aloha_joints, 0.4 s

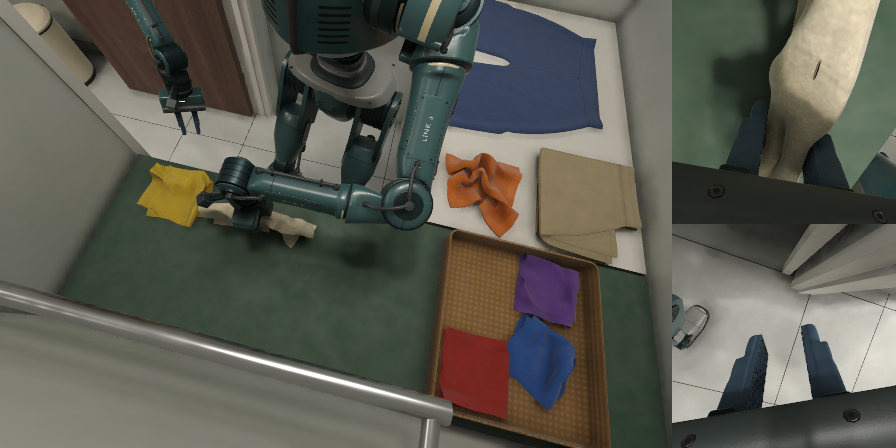R joints 25 86 -89 124 13 -35 34, 239 -355 737, 31 7 -95, 69 -70 17, 29. L joints 59 18 -81 95 60 -91 5, 409 25 829, 0 0 -100, -93 -35 0, 26. Torso joints 421. Base. Camera 575 290 1530, -33 -13 -93, -48 88 5
[1.025, 0.318, -1.415, 1.651, 1.054, -1.586, 0.081, 0.24, 0.429, 1.501, -1.555, 2.162, 0.234, -0.606, 0.593, 0.26, 0.421, 0.000, 0.000, 0.000]

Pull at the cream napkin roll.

[1.036, 0.315, -1.410, 1.655, 1.067, -1.605, 0.076, 0.21, 0.429, 1.501, -1.555, 2.162, 0.233, -0.606, 0.593, 0.26, 0.421, 0.000, 0.000, 0.000]
